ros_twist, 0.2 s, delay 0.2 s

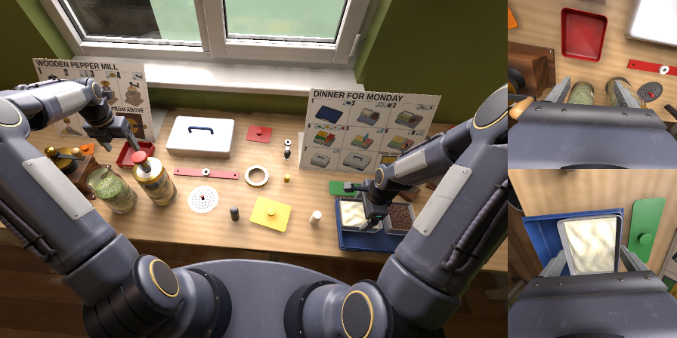R 383 -313 57, 0 0 -100, 100 1 0, 99. L 499 480 162, 0 -1 -100, 7 -100 1, 82. Base. Head 5 57. Camera 43 7 798, 54 5 -84, 9 -100 0

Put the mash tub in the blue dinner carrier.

right_twist: {linear: {x: 0.000, y: 0.002, z: -0.002}, angular: {x: 0.00, y: 0.00, z: 0.02}}
right_gripper: {position: 0.109}
left_twist: {linear: {x: 0.000, y: 0.000, z: 0.000}, angular: {x: 0.00, y: 0.00, z: 0.00}}
left_gripper: {position: 0.082}
cmd_vel: {linear: {x: 0.000, y: 0.000}, angular: {z: 0.00}}
head: {pan: 0.00, tilt: 0.00}
